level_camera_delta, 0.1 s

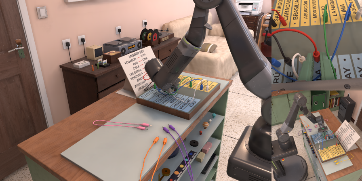R 171 475 1029, 46 66 60, 80 0 -61, 11. Base. Camera 562, -2 43 90, 100 4 0

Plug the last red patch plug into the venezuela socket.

R500505500500500500489 B500500500
